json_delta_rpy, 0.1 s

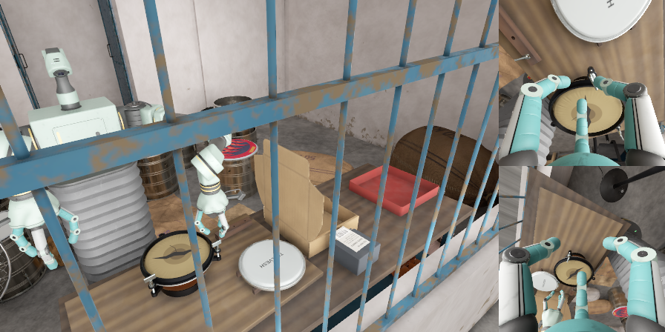R 612 -163 366, 0 0 -100, -99 11 0, 74, tips 0 -45 146, 39 22 147, -39 22 147. L 578 253 189, -1 0 -100, 100 8 -1, 41, tips 0 29 146, 25 -14 146, -24 -14 146. Base. Camera 1303 -79 822, -74 49 -46, 57 82 -6

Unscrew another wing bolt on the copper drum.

{"right": {"position": {"x": 0.0, "y": -0.3, "z": 0.0}}, "left": {"position": {"x": 2.4, "y": -1.2, "z": -2.0}, "rotation": {"roll": 0.0, "pitch": 0.0, "yaw": -1.5}}}
